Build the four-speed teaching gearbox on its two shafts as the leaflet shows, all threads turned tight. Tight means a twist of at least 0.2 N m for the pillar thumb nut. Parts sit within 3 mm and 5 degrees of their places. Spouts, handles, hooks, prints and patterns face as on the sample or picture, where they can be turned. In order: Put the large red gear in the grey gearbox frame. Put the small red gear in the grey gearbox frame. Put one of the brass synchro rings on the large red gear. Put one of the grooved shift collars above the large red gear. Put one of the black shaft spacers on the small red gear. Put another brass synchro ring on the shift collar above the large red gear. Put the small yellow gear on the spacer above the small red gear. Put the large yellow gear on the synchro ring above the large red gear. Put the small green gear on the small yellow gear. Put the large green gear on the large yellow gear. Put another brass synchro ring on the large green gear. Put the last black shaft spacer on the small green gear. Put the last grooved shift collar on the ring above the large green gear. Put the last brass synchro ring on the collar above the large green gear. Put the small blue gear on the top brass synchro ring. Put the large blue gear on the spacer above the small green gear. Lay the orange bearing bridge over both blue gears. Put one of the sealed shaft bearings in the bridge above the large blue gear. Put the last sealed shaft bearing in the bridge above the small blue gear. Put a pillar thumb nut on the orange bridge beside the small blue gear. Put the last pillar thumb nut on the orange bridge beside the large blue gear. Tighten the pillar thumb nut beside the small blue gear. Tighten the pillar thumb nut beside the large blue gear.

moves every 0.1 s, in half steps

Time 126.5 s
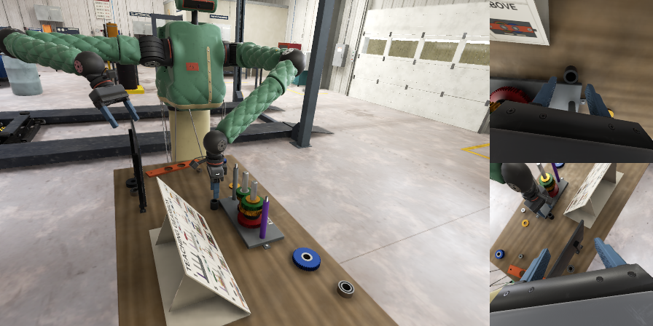C525 R400574469555581480465500406085e265519547 L477644473500600500472500596056e552521553

R438538517499462492500 L498522502
R440548521499460494500 L502508502500500500500
R445556524499460494500
R451566527499460494500 L500498502
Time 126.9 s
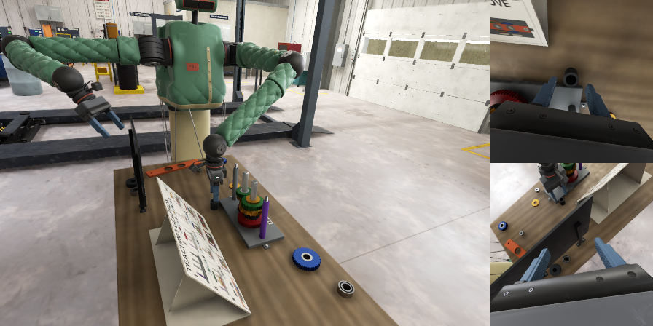C525 R388586473563578496492501400085e259525557 L477647473500600500472500596056e551523552

R460574530499460496500
R465586535500460498500
R471594540498460500500
R476596546498460502500
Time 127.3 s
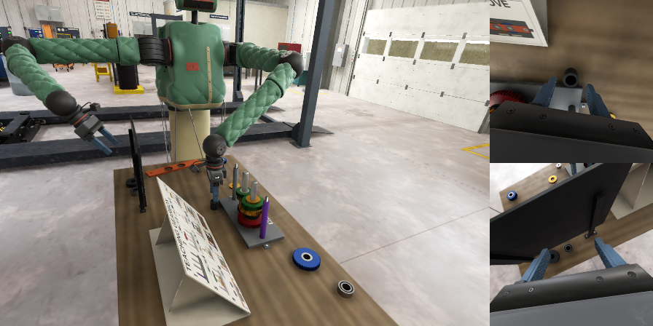C525 R381605480563577514521500402085e259527558 L477647473500600500472500596056e551523552

R481594547498460502500
R483592549500460502500
R483586549500462502500e529494449
R484584555498460502500e533494447
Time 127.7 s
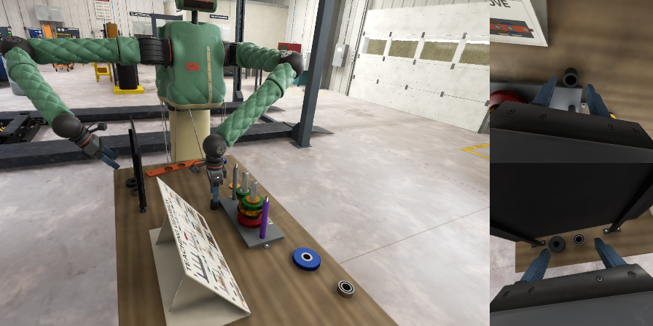C525 R377625490555577531549500413085e262526552 L477647473500600500472500596056e551523552

R484582555498460502500e534494445
R490578554498464502500e538498444
R493572551498468502500
R500564544498476502500
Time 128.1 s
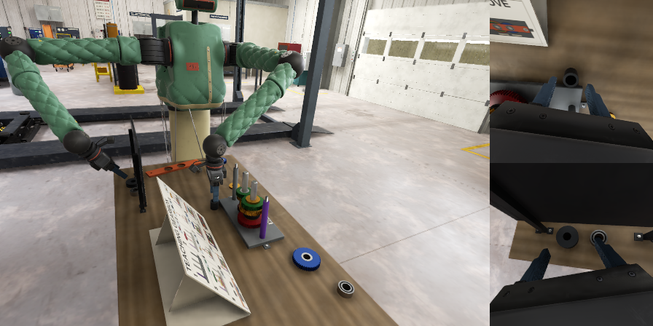C525 R375642501545578543569500428085e268526544 L477647473500600500472500596056e551523552

R507552537498484502500e531522463
R510534527e521522475
R507522519500496500500e517518479
R505506507
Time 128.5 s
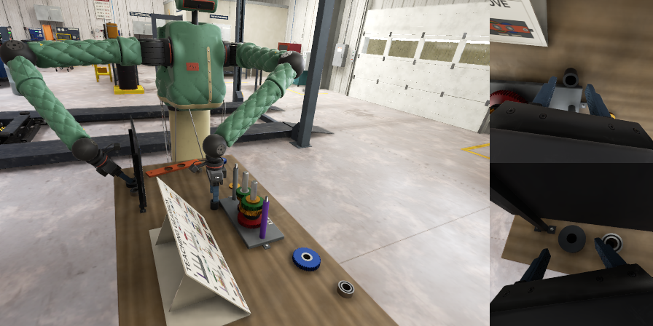C525 R377650505542578545573500432085e271530540 L477647473500600500472500596056e551523552

hold
hold
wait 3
L503496504
R503496504
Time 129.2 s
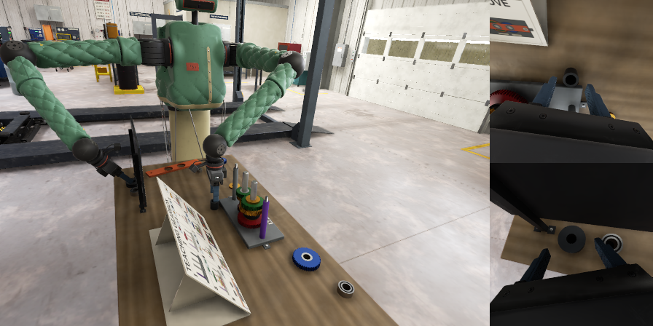C525 R377649505542578545573500432085e271530540 L477647473500600500472500596056e551523552

hold
hold
hold
R505502505 L502508502
R510510511e514512484 L502522502500498500500
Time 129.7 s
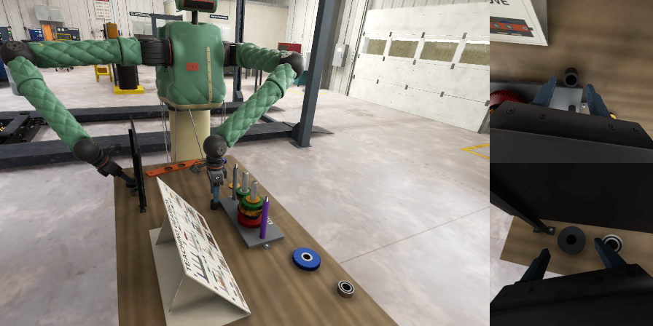C525 R378650506542579545573500432085e271530539 L478648473500600500472500596056e551524552

R514518516500502500500e514516484 L500534500
R517524520e519520479 L500536500
R517526520e519514477 L500530502
R515524520498500500500 L503522504
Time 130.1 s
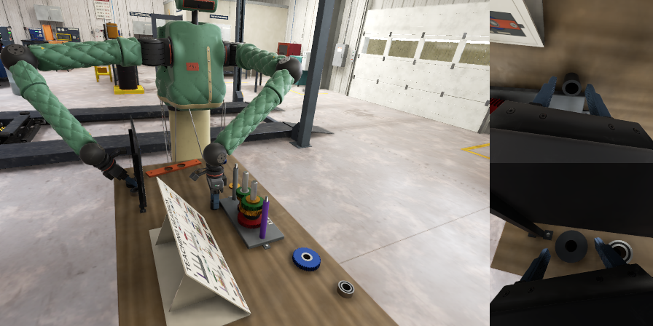C525 R381656509543578545572500431085e273533537 L478656472500600500471500596056e549529551

R512516514 L501508504
R508510511
L500496502
hold
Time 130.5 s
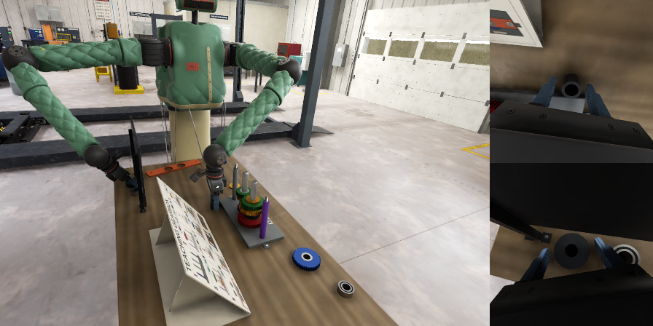C525 R382658511543579545573500431085e274534536 L478657472500600500471500596056e549530551

R500496502500500500465 L500496502500500500465
hold
hold
hold
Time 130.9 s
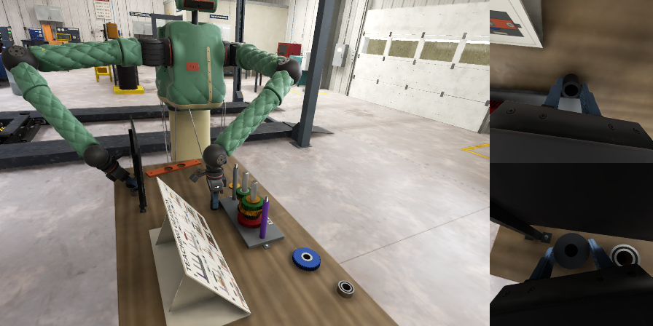C525 R382658511543579545573500431063e274534536 L477656472500600500471500596033e549530551

hold
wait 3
L503484504
L503468504
L502440502
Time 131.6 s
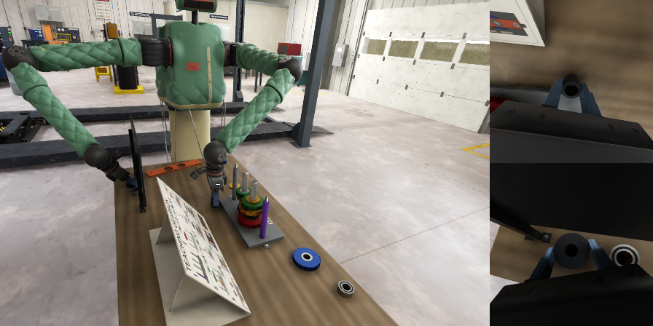C525 R382658511543579545573500431063e274534536 L478653472500600500471500596033e550528552

L504416501e506460501
Re509508491 L512394496e509446505
L520388495e511444508
L529386494502500498500
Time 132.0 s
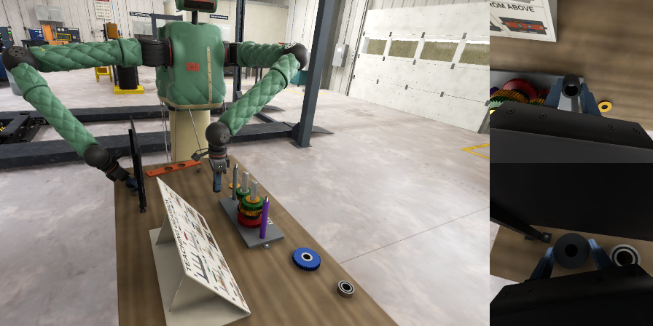C525 R382658511543579545572500431063e274535536 L481632471500600500471500596033e554515554

L537386491501498496500
L545394489500498500500
L551400489499496504500
L565410489
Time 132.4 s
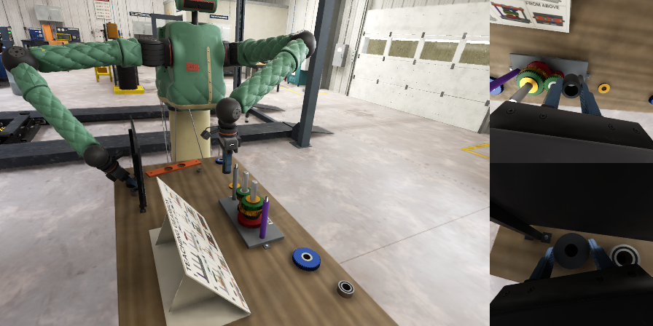C525 R382658511543579545573500431063e274535536 L490610468500600500469500595033e561503560

L571422488500498500500
L571444488e516488514
L561466489500498500500e511498508
L546500493
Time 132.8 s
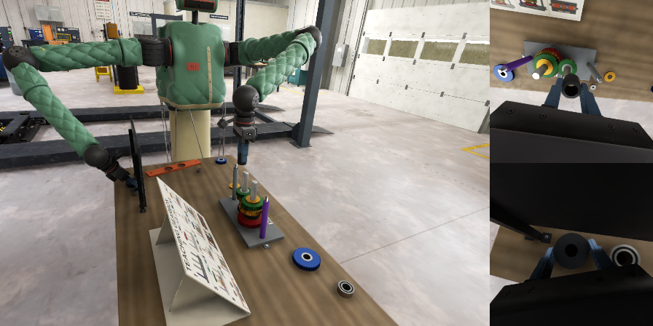C525 R382658511543579545573500431063e274534536 L504600465500600500468500595033e567498566

L532520495500498500500
L516528500
L506522501
L503508504
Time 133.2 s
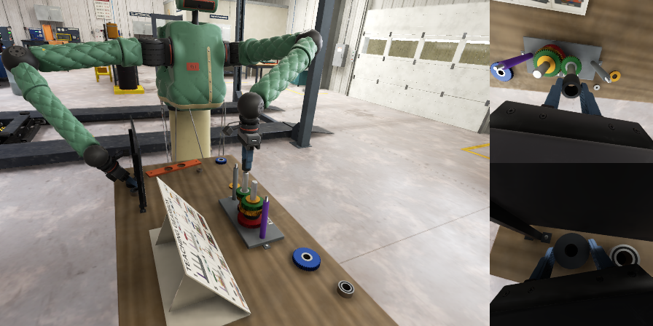C525 R382658511543579545573500431063e274534536 L507606464500600500468500595033e569501566

L501500504
hold
hold
L500504502
L500512502
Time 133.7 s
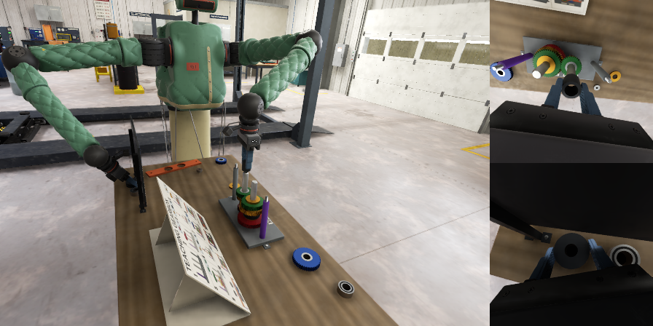C525 R382658511543579545573500431063e274534536 L507607464500600500468500595033e569502566

L500516502
L500516502
L500520502
L500524502
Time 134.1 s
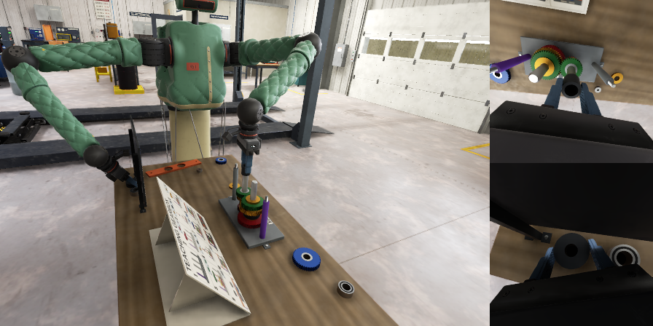C525 R382658511543579545573500431063e274534536 L507611464500600500468500595033e568505565

L500540502
L501558504e478548477
L501562504e479548479
L500552502e479542481
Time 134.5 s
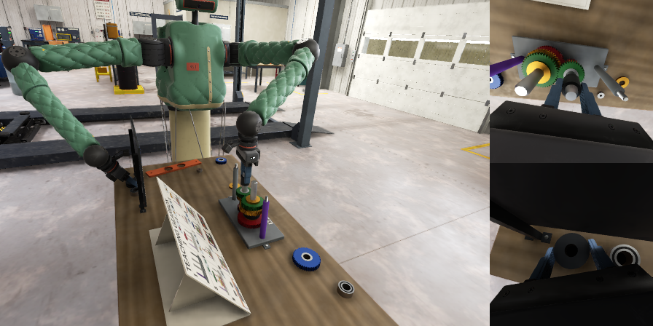C525 R382658511543579545573500431063e274534536 L507623464500600500468500595033e566511563

L502534502e484540484
L501520504e486530488
hold
L501500504500500500510
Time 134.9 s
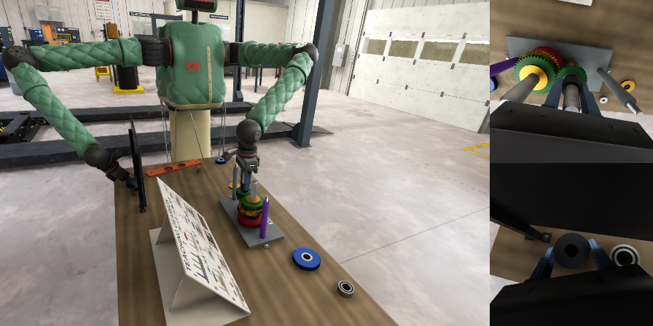C525 R382658511543579545573500431063e274534536 L507628464500600500468500595033e566514562

L500498502500500500506
hold
hold
hold
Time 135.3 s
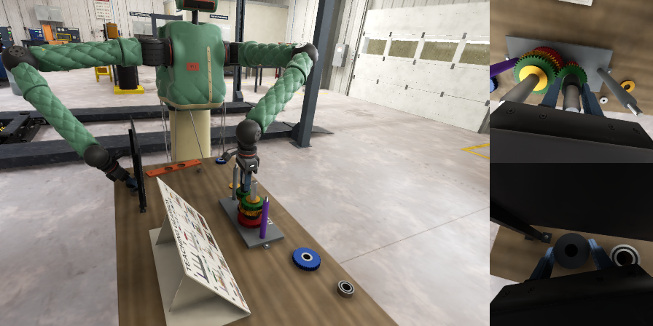C525 R382658511543579545573500431063e274534536 L507629464500600500468500595039e565514561

hold
R495488497 L501486504
R490476489 L501472504
R478456477498506502500 L503446504
R469442466498512502500 L503426504
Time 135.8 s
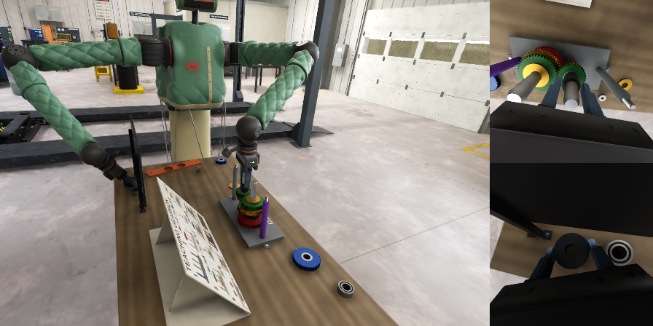C525 R380655508543579544571500430063e272533539 L507624464500600500468500595039e566511563

R461440457496520503500 L501412506
R459444451495530505500 L500414512
R467446450495536507500 L498430529e503464510
R479444453495536507500 L497454547500502500500
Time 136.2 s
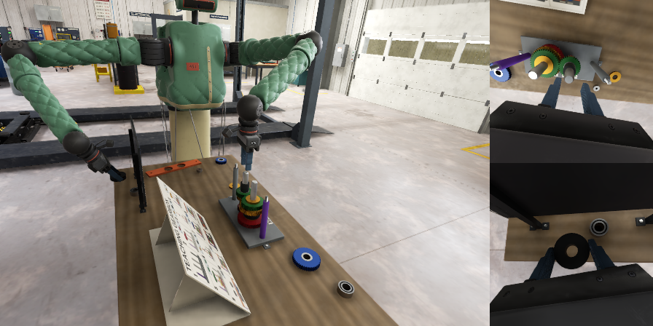C525 R372643498548582532556500417063e264530550 L507607467500600500468500595039e570501567

R489436455497538505500 L492476572
R500428460499538504500 L489492591500502500536
R511418462498538502500 L488510601502502498500
R519410463498538502500 L486524601e516496516
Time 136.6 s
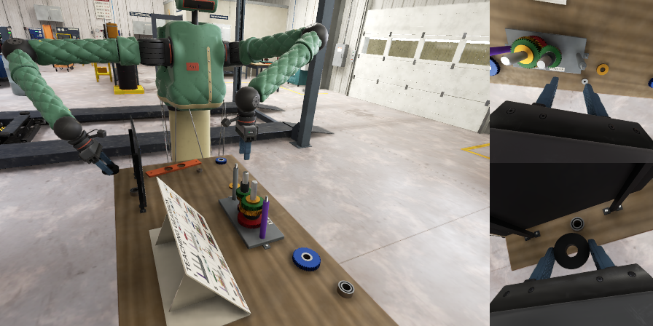C525 R371629488552584517531500405063e259528558 L505605484501600500469501595060e577495574

R525406464500536500500 L483542595
R531400465500536500500 L481554590
R536398467500538500500 L481568580
R542396468500538500500 L482576569e501536490
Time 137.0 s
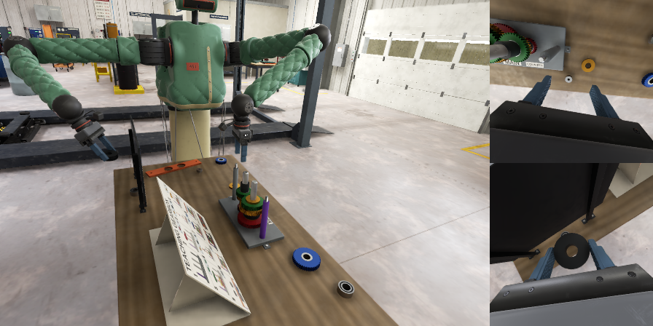C525 R377609480553585502504500400063e257527561 L501616502502600500469500595075e581497577

R548398469498536498500 L485582563500500502500
R552404470498536498500 L484584555
R557408472500538498500 L486588544500502502500e504584487
R563414473500538498500 L489584534498504502500e509598495
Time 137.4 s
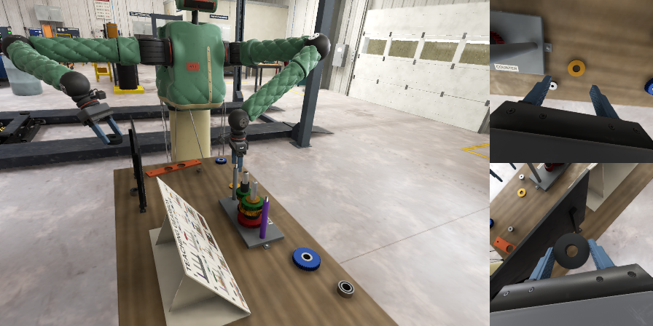C525 R387590473552584487476500403063e259525557 L498635514501600500470500595075e582507576

R573420473500538498500 L495578523e503586493
R577430475500538498500 L498562512
R583440474497538496500 L499538504
R590452479498538498500e566468414 L499522504
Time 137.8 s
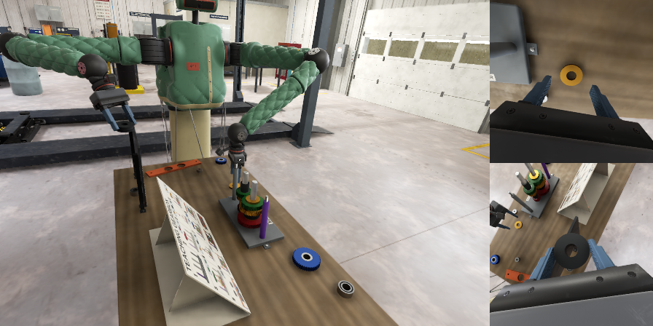C525 R403576466548583472450499413063e267522544 L497649516500600500471500596075e582520575

R600460481498538498500e583460401 L500508502
R604468481498538498500
R606480481498538498500
R602486481498538498500
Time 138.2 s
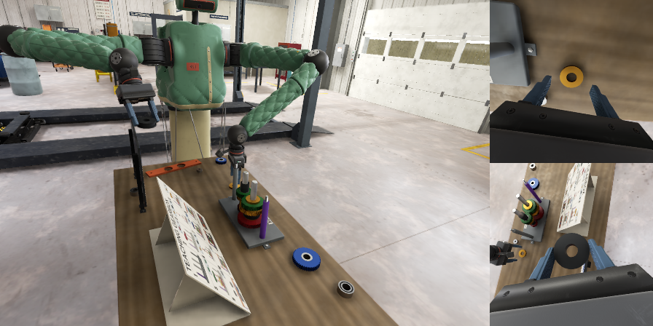C525 R425570461539583459428499430063e285515525 L497650516500600500471500596075e582521575

R597494484500538498500
R595500484500538498500
R592504483498538498500e624488419
R587508485498538500500e623492428
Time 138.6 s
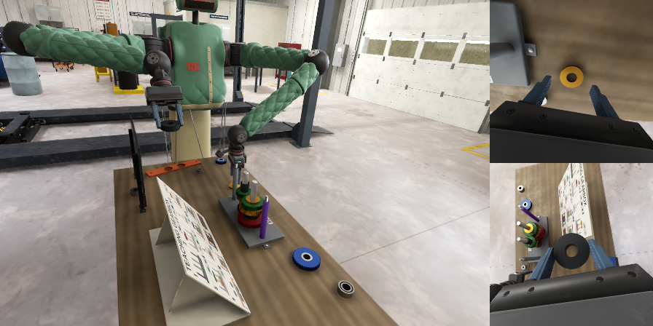C525 R445571456527582449412499453063e307511507 L497650516500600500471500596075e582521575

R585516486500538500500e624494436
R583522488500538500500
R583522488498538500500
R581522488498538498500
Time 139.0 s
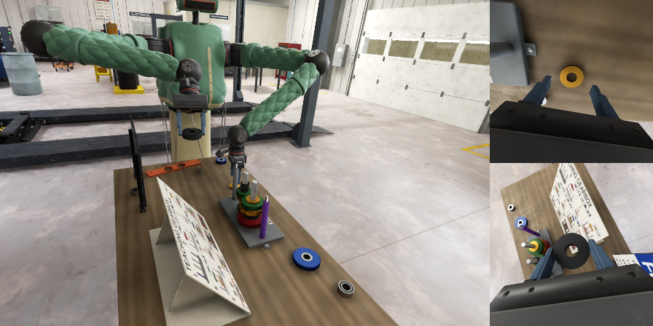C525 R461575453513582444403499476063e333510495 L497650516500600500471500596075e582521575

R579528491498538498500e630520461
R580532493498538500500e639518468
R584534496498538500500
R584536496498538500500
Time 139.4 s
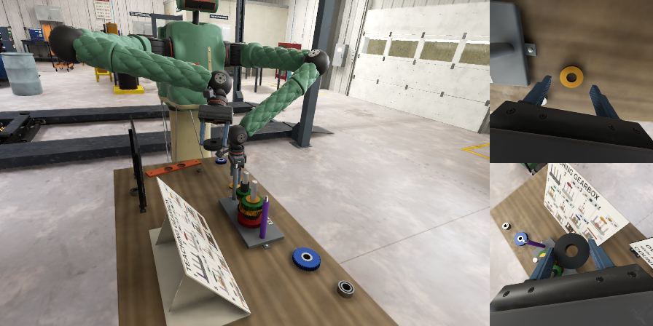C525 R480584449495581442400499508063e359514488 L497651517500600500471500596075e582521574

R584532496496538501500
R583538498496536501500
R583542500496538501500
R581542500496538501500e641544510
